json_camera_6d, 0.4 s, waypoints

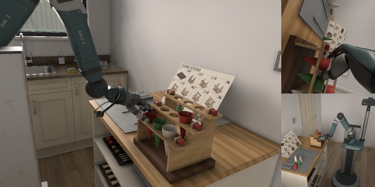R 34 88 779, 75 66 -3, 31 -32 89, 34, tips 15 13 124, 15 81 126, 7 44 72. Base. Camera 473, 4 -95 -31
{"arm": {"position": [0.034, 0.088, 0.779], "rotation": [-0.577, 0.682, 0.450, 0.312, -0.325, 0.893], "gripper": 0.034, "thumb": [0.015, 0.013, 0.124], "index": [0.015, 0.081, 0.126], "middle": [0.007, 0.044, 0.072]}, "base": [0.000, 0.000, 0.000]}

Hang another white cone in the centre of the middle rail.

{"arm": {"position": [0.004, 0.057, 0.778], "rotation": [-0.585, 0.689, 0.427, 0.270, -0.332, 0.904], "gripper": 0.034, "thumb": [0.015, 0.013, 0.124], "index": [0.015, 0.081, 0.126], "middle": [0.007, 0.043, 0.074]}, "base": [0.000, 0.000, 0.000]}
